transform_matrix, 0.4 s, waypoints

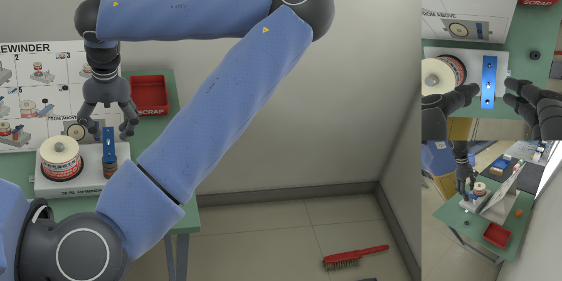R 564 -133 163, 0 -1 -100, 27 -96 1, 42, tips 0 -33 177, 15 31 178, -15 32 178. Camera -440 -446 1203, 70 4 -71, 12 -99 7
matrix: 0.962 0.274 -0.002 0.564 0.274 -0.962 -0.007 -0.133 -0.004 0.006 -1.000 0.163; gripper: 0.042; thumb: 0.000 -0.033 0.177; index: 0.015 0.031 0.178; middle: -0.015 0.032 0.178

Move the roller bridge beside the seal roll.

matrix: 0.962 0.274 -0.009 0.559 0.274 -0.962 0.001 -0.127 -0.008 -0.003 -1.000 0.124; gripper: 0.043; index: 0.015 0.032 0.178; middle: -0.015 0.031 0.178
